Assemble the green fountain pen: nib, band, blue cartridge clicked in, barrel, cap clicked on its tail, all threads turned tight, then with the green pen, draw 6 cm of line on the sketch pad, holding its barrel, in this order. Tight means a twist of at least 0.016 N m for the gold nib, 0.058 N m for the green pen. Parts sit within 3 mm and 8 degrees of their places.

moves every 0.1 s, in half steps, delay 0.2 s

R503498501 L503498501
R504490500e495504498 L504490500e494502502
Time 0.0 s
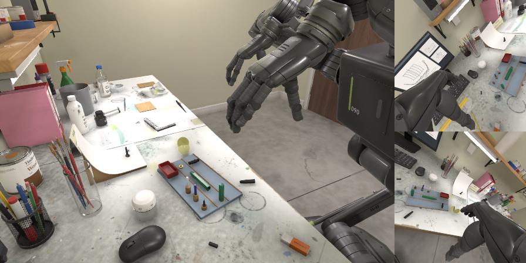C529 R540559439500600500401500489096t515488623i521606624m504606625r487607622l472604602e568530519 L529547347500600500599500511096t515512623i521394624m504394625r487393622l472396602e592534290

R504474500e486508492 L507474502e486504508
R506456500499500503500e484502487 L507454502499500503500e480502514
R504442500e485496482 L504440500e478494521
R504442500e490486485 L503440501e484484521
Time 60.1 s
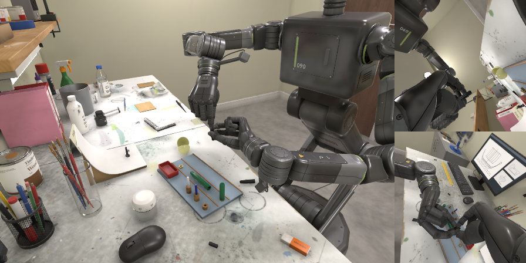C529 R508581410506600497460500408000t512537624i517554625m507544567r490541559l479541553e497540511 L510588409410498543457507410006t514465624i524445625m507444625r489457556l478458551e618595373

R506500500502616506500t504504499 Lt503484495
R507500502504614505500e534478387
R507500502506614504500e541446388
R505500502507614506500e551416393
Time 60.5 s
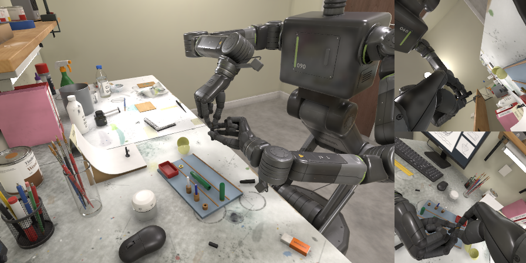C529 R508581410501600495409499458000t515538624i516554625m507544567r490541559l479541553e499539496 L510588409410498543457507410006t514465624i524445625m507443625r489457556l478458551e618595373

R504500500505614507500e563414395
R504496500503604507500e565426411
R504496500501568504500t500505499
R503496503501530502500t500503499i501497499e522480474
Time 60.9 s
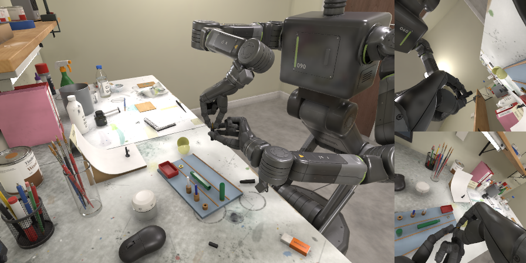C529 R509582410495600500405496530000t516538624i516554625m507544567r490541559l479541553e508526476 L510588409410498543457507410006t515465624i525444625m507443625r489457556l478458551e618595373

R500498504500506500500t500501500i500499500
R500498504t500499500i500501500
Rt500498500
Rt500498500i499502500
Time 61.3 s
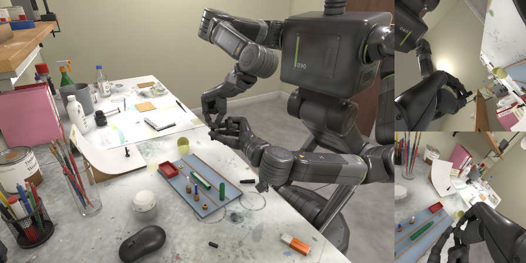C529 R509581410493600502418493557000t516537624i517555625m507544567r490541559l479541553e514520469 L510588409410498543457507410006t515465624i525444625m507443625r489457556l478458551e618594373

Rt500497500i499503500
Ri499504500
hold
Rt500499500i500503500m500500502r500500502l500500502
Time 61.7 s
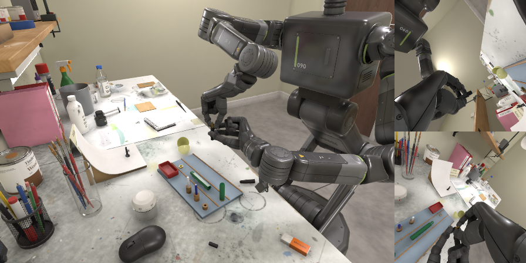C529 R509581410494600502418494557000t516535624i516557626m507544567r490541559l479541553e514521469 L510588409410498543457507410006t515465624i525444625m507443625r489457556l478458551e618594373

Rm500501503l500498503
R501498502501492497500t499499500m500501504
R498496501504456488500m500500502r500500502l500499504e491468522
R496492500506418481500m499500502l501499502
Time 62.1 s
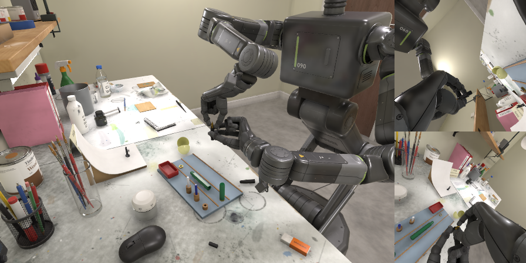C529 R509581410494600502418494557004t516533624i516560625m507544568r490541560l478540555e514521469 L510588409410498543457507410006t515465624i525444625m507443625r489457556l478458551e618594373

R494492502504394483500m499500502r500500502l501500502
R497494503502388489500r500500502l500500502
R499498503499388492500m500500502
R501498502498388494500r500500502l500500501
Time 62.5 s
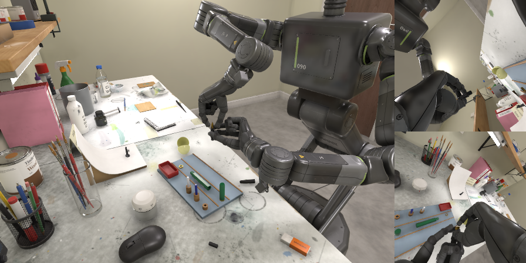C529 R509581409502600504402501518005t515533624i516561625m506545571r490541563l479539558e510516477 L510588409410498543457507410006t515465624i525444625m507443625r489457556l478458551e618595373

R501498502496388495500m500499501e463514600
R501498502496388495500m500499501
R501498502496392495500r500499501
R501500502498396494500
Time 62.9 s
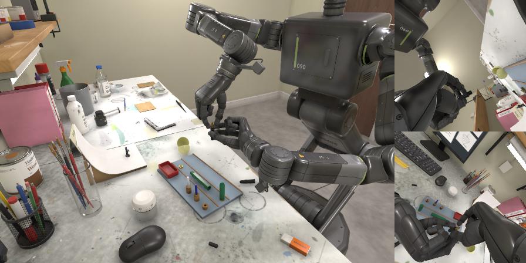C529 R509581409503600505416505446005t515533624i516561625m506544573r490541565l479539560e502517494 L510588409410498543457507410006t515465624i525444625m507443625r489457556l478458551e618595373

R499498503498402494500
R498498501498406494500
R500500500496410495500
R500498500496410495500e496536495
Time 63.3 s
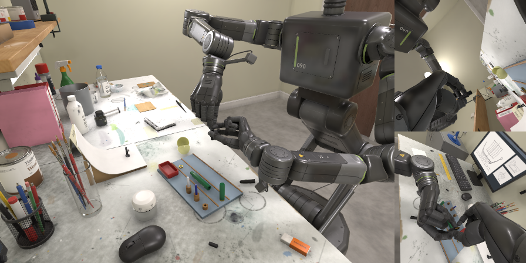C529 R509581410502600505469506405005t515533624i516561625m506544574r490540566l479539560e498522507 L510588409410498543457507410006t515465624i525444625m507443625r489457556l478458551e618594373

R501498502498408494500
R502498499498402494500
R504500500498394494500e509544433 Lt504484494i497508497
R504498500496388495500
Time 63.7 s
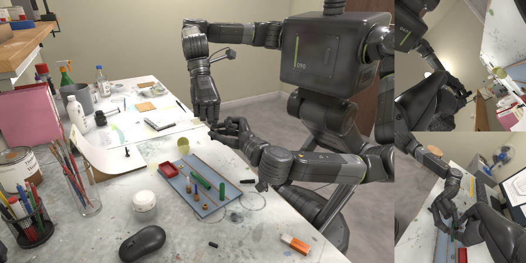C529 R508581410502600505528504404005t515533624i516561625m506544574r490540566l479539560e497530507 L510588409410498543457507410006t515465624i525444625m507443625r489457556l478458551e618595373

R503496501496386495500
R504498499496386495500e541510382 Lt502485495
R504498499498390494500t500502500i500498500
R504498500499424496500t500505500i500495500
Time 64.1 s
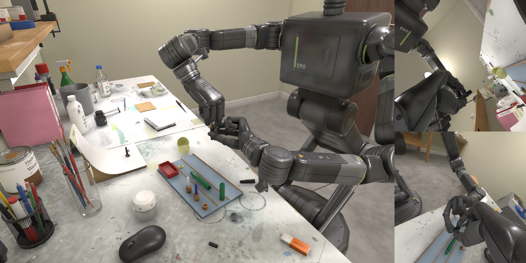C529 R508581410503600505583501444005t515533624i516561625m506544574r490540566l479539560e500537493 L510588409410498543457507410006t516465624i523443625m506444625r489457556l478458551e618595373

R503498503500462500500
Rt500505500i501495500
Rt500505500i501495500
Rt499500500i501495500
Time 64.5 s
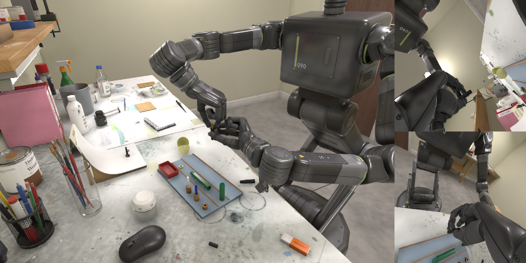C529 R509581409503600505600497494000t515536625i516557626m506544574r490540566l479539560e507537476 L510588409410498543457507410006t516465624i523443625m506444625r489457556l478458551e618594373

Rt500504498i500496498l500500499
Rt500505498i500496498m500500497r500500498l500501498
Rt501509498i501494498r500500497l501500497 Lt500485495i499509497m499506498
Rm500500497l501500497
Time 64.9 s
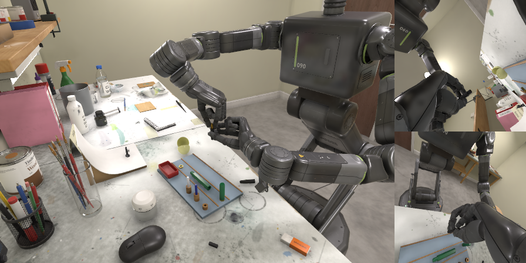C529 R509581409503600505600498495000t515537625i516554626m506544574r490540566l479539560e507537476 L510588409410498543457507410006t516465624i523443625m506444625r489457556l478458551e618594373

Rt501508498m500500497r500500497l500500498
Ri500497499
hold
Rt501508498m500500499r499501499l500501499
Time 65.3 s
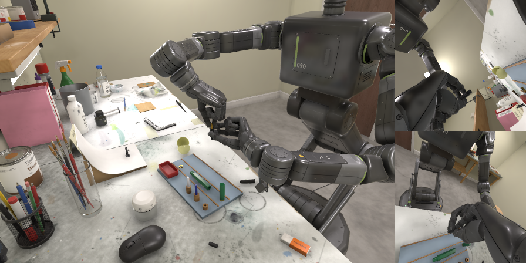C529 R509581409502600505600498495000t515537625i517552626m506544570r491540563l479539556e507537476 L510588409409498542457507410006t516465624i524443626m506445625r489457556l478458551e618594373

hold
hold
R501500502501542502500
R499500503501582504500e457500589
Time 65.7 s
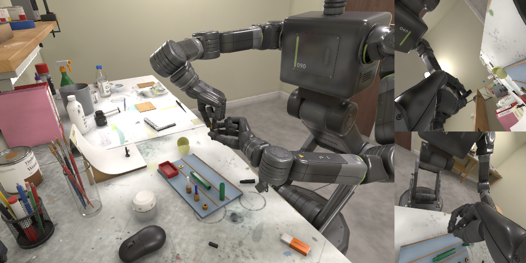C529 R509581409502600505600498495000t515537625i517552626m506544568r490541561l478540555e507537476 L510588409410498543457507410006t516465624i524443626m506445625r489457556l478458551e618594373

R498498505502610506500
R500498504502614506500 Lt499484495m500505497
R501496504500614504500e473478604
R501498502500612504500
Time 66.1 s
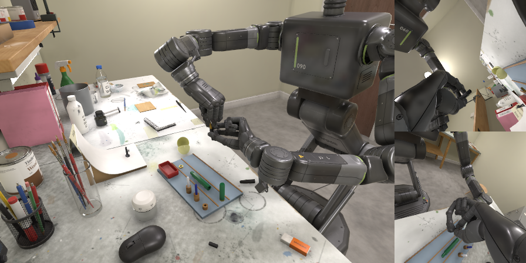C529 R508581409502600506584502446000t515537625i517552626m506544568r490541561l478540555e501536489 L510588409410498543457507410006t516465624i524444626m506445626r489457556l478458551e618595373

R503498501500606504500t502509498m500500499e493440567
R503500501501598504500t503510497i501496498r500501499l501500499
R501498502501592504500
R501498502501588504500m500500499e511434502
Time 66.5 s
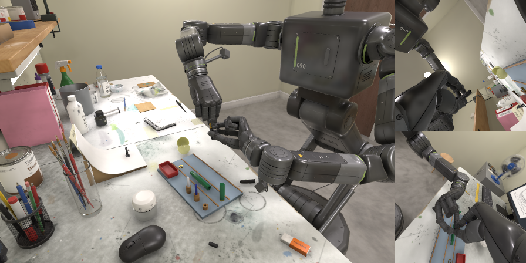C529 R508581409502600505529504404000t515537625i517552626m506544568r490541561l478540555e497530506 L510588410410498543457507410006t515465624i524444626m506444626r489457556l478458551e618594373

R503498501501588504500r500500499l500500499e511448485
R504500500502594506500t502509498i500497499e506482472 Le499502498
R503500501502602506500 Li498507497m500508496
R502498499502610506500
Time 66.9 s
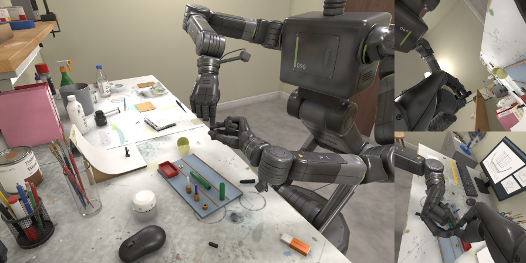C529 R508581410503600505472506404000t515537625i517552626m506544567r490542560l478540554e499517508 L510588410410498543457507410006t514465624i524444625m506443626r489457556l478458551e618595373

R503498501502612506500t503510497i501496498
R504498500502614506500e532482404
R503498501502614506500
R504498500504614505500e544490402
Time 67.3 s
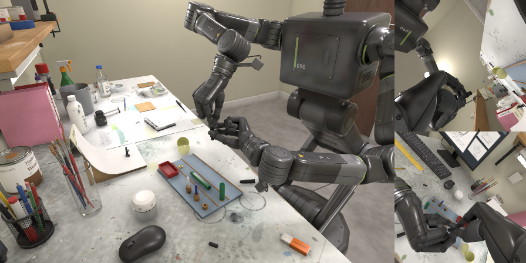C529 R508581410503600505416505445000t515538625i517552626m506544567r490541559l478540554e502515497 L510588409410498543457507410006t513464624i524444625m507442626r489457556l478458551e618595373

R503500503504614505500t499508498i500494498e549498403 Lt503486495m499510495
R503498503505612507500t498503500i499500500m500500501r500500501l501500501
R503498503505610507500m500500504r500499503l501499503e549514415
R505498502501578504500t500505499m500500505r500499505l501499504 Lt505486495i499506498m498512494
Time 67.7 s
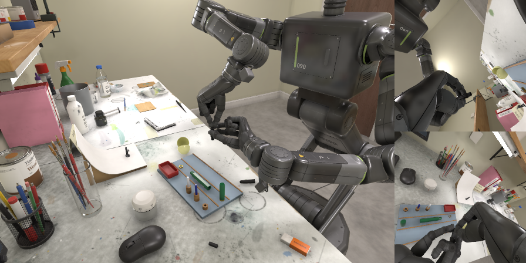C529 R508581409503600504401502517000t516540625i517550625m506544567r490541559l478540554e509513479 L510588409410498543457507410006t512464624i523445625m507441626r489457556l478458551e618595373

R503498503501540502500t500506498i500497499r500500502l500500502
Rt500504499i500499500m500500502r500500502l500500502
Rt500498499i499504500m500500502r500500502l500500502
Rt500493499i499509500m500500502
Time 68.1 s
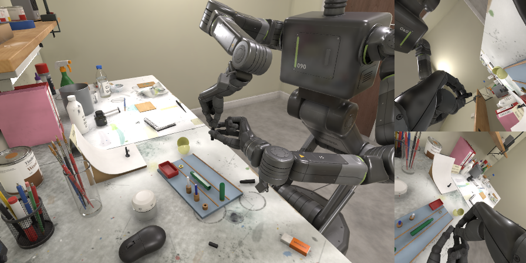C529 R509581409502600505419499558000t515540625i517551626m506544572r490541563l479540557e516516468 L510588409410498543457507410006t513463624i524444625m505441626r489457556l478458551e618595373

Rt500493499i499509499m500500502r500500502
Rt500494500i499509500l500500501
Ri499504500 Lt503488496m501506497
Ri500501500
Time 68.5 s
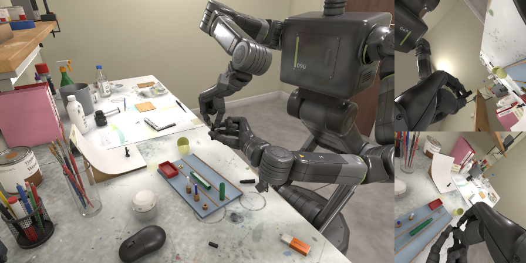C529 R509581409502600505419499558002t515534624i516559625m506544574r490541565l479539559e516516468 L510588409409498542458507410006t515465624i524444625m505444625r489457556l478458551e618595373

R501498502500496500500
R499498503497466499500e491484521 Lt501486496
R499498503497428497500
R499496503496398495500
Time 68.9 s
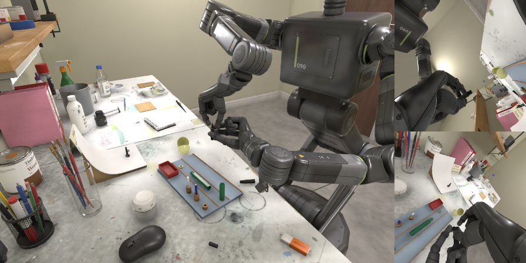C529 R509581409503600505417499556005t515533625i516561625m506544574r490541566l478539560e516516468 L510588409410498543457507410006t516465624i524444625m507444624r489457556l478458551e618595373

R500498504498388494500e458480582
R500496504498388494500 Lt501485495m499506498
R501498502498388494500
R501498502498388494500e461508596
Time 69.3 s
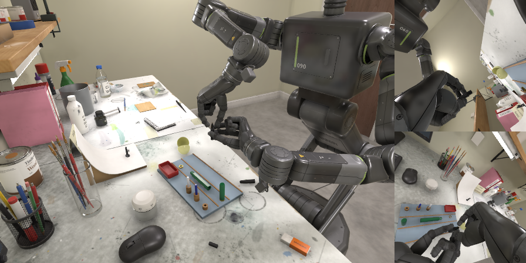C529 R508581409502600505400503495005t515533625i516561625m506544574r490541566l478539560e510511479 L510588409410498543457507410006t516465624i524444625m507444625r489457556l478458551e618595373

R501500502496388495500
R499498503496390495500
R501498502495394493500
R499498503498400494500e482534554
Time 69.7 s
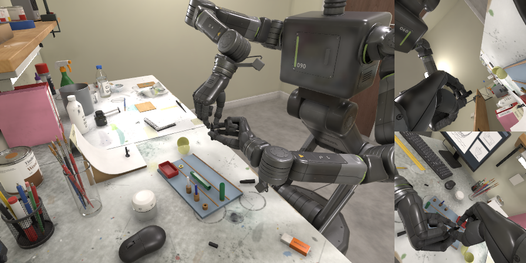C529 R509581409502600505429505429005t515533625i516561625m506544574r490541566l478539560e503512496 L510588409410498543457507410006t515465624i524444625m506444625r489457556l478458551e618594373

R498498501498406494500
R500500500498412494500
R500498500496414495500
R501500502496410495500
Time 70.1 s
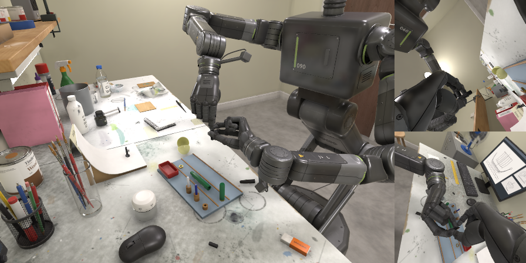C529 R508581410502600505486506401005t515533625i516561625m506544574r490541566l478539560e499519507 L510588409410498543457507410006t515465624i524444625m506444625r489457556l478458551e618595373

R501498502498404494500
R502498499498396494500
R504498499498390494500
R504498499496386495500
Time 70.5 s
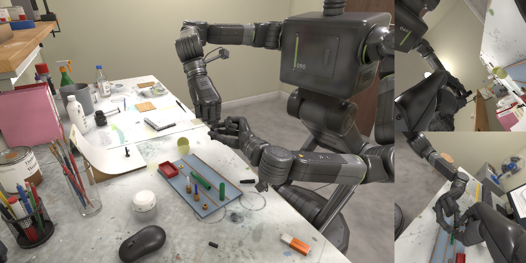C529 R508581410503600505544504410005t515533625i516561625m506544574r490541566l478539560e497530506 L510588409410498543457507410006t515465624i524444625m506444625r489457556l478458551e618595373

R504498500496386495500e535514388
R504498500496386495500
R503498501499408496500t500506500i500497501
R503498501499448498500 Lt501485494
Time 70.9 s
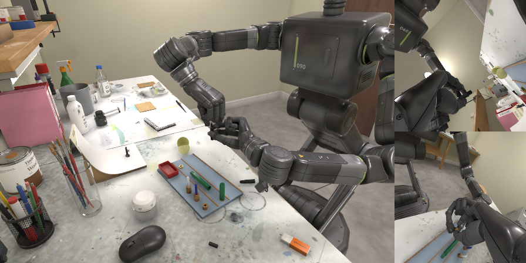C529 R508581409503600504593499463005t515533625i516561625m506544574r490541566l478539560e501537489 L510588409409498542457507410006t515465624i524444625m506444625r489457556l478458551e618595373

R501498504501482502500t500506500i500496500
Rt500501500i501493500
Ri501494500
Ri501494499
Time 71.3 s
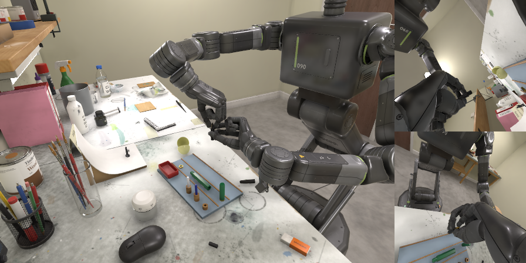C529 R509581409503600505600497494000t515537625i516558626m506544574r490541566l478539560e507537476 L510588409410498543457507410006t515465624i524444625m506443625r489457556l478458551e618595373

Rt501507498i501495498m500500499r500500499l501500499
Rt500508498i500497498m500500497r500500497l501500498
Rt500509498i500497499l501500497
Ri501495498m500500497r500500497
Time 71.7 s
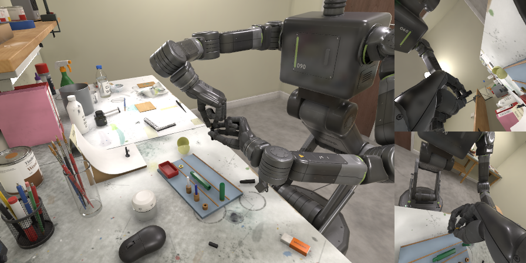C529 R509581409502600505600498494000t515537625i517554626m506544574r490541565l479539559e507537476 L510588409410498543457507410006t515465624i524444625m506443625r489457556l478458551e618595373

Rt501506498m500500497r500501498l500500498
Rm500500497r500501498
hold
R501498502500506500500r500500499l500501499
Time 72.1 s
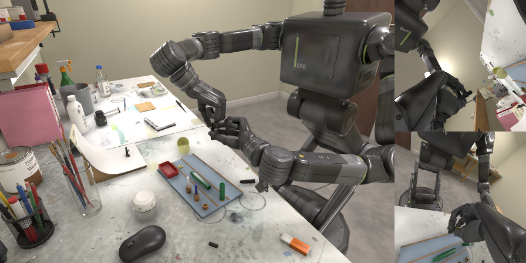C529 R508581409502600505600498494000t515539625i517555626m506544570r490541562l479539556e507537476 L510588409410498543457507410006t515464624i524444625m506443625r489457556l478458551e618595373

R501498502501540502500m500500499r500500499e478498545
R499498503501580504500t501507498l500501499
R500498504502606506500i500494498
R500496504502614506500i500493498m500500499r500500499l500500499e463488617
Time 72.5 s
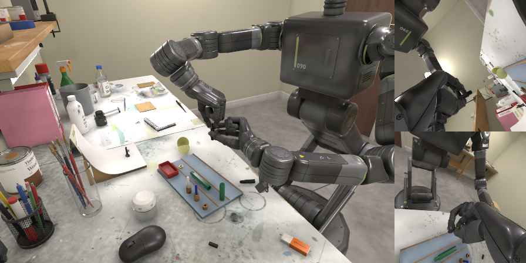C529 R508581409502600505598499479000t515539624i517555626m506544568r490541561l479540555e506537479 L510588409410498543457507410006t515465624i524444625m506443625r489457556l478458551e618595373

R501496504500614506500t501507498i501493498
R501496502500612504500m500500499
R503498501500604504500e494442562
R503498501500596504500
